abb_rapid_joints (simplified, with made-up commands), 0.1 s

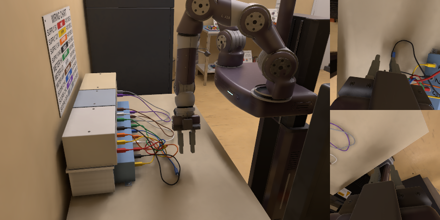R joints 68 27 12 131 -165 -20 125, 171 -413 962, 2 17 -98, -48 -86 -16, 30. L joints -19 36 27 115 -69 22 174, 338 173 889, 0 36 -93, 100 -6 -2, 30. Torso joints 777. Base. Camera 551 933 1415, -15 -89 -43, -99 16 1
T_ROB_R: MoveAbsJ [68.5,27.0,12.1,130.6,-164.9,-19.6,125.5], v10, fine, tool0;
T_ROB_R: g_MoveTo 29.9;
T_ROB_L: MoveAbsJ [-18.9,36.4,27.0,115.4,-68.5,21.5,173.5], v10, fine, tool0;
T_ROB_L: g_MoveTo 29.9;
Set_torso [777.0];
Set_base [0.0,0.0,0.0];

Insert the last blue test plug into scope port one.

T_ROB_R: MoveAbsJ [68.4,27.0,12.1,130.6,-164.9,-19.6,125.6], v10, fine, tool0;
T_ROB_L: MoveAbsJ [-18.5,30.0,45.7,102.0,-65.8,22.9,173.8], v800, fine, tool0;
Set_base [0.3,0.0,0.0];
